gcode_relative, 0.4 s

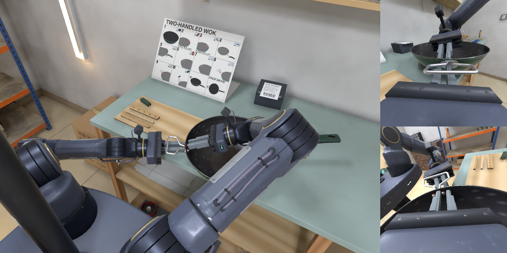R 459 -31 84, -45 82 -35, 90 41 -18, 13. L 442 -2 68, 56 -83 -4, -83 -55 -11, 11. Base. Camera -97 -351 746, 64 38 -67, 51 -86 0

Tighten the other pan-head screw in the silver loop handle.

T1 G91 G1 X3.0 Y-4.4 Z1.9
T2 G91 G1 X-8.8 Y1.6 Z-4.2 A-3.6 B3.3 C-2.2 S10.9
